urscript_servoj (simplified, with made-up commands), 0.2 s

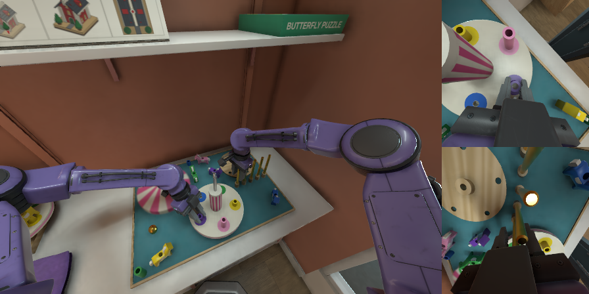R joints 120 9 42 82 -29 -70 115, 548 -69 883, 0 0 -100, -74 -67 0, 35. L joints 107 49 57 120 -45 -62 -49, 370 88 853, -24 -41 -88, -87 49 0, 21. Torso joints 704. Base. Camera 134 2 1427, 74 2 -67, 2 -100 0
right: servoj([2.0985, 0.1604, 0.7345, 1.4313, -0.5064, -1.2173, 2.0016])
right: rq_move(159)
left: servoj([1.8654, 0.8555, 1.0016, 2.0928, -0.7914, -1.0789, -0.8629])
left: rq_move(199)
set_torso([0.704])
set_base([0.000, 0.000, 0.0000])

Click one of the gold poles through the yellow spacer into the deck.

right: servoj([2.0933, 0.1583, 0.7312, 1.4294, -0.5110, -1.2085, 1.9990])
left: servoj([1.8635, 0.8529, 1.0008, 2.0913, -0.7927, -1.0781, -0.8626])
left: rq_move(221)
set_base([0.000, 0.000, -0.0001])
